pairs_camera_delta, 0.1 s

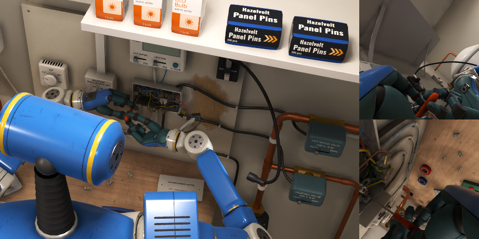R -144 -7 1702, -76 -64 -9, -52 52 68, 0, tips 15 37 124, 16 57 126, 7 44 64. L -139 -25 1716, 88 35 31, -47 54 70, 14, tips 15 -25 124, 15 -65 126, 6 -43 72. Camera 1515, 6 -70 -71

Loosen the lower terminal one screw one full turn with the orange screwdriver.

R: position x=+6 y=+1 z=+0 rotation rx=+0.1 ry=+0.0 rz=+0.0 thumb thumb_x=+2 thumb_y=+15 thumb_z=-5 index index_x=+3 index_y=-15 index_z=-6 middle middle_x=+0 middle_y=+0 middle_z=+1 | L: position x=-1 y=+2 z=-1 rotation rx=-0.1 ry=+0.0 rz=+0.0 grip=-2 thumb thumb_x=+0 thumb_y=-3 thumb_z=+0 index index_x=+0 index_y=+0 index_z=+0 middle middle_x=+0 middle_y=+0 middle_z=+2
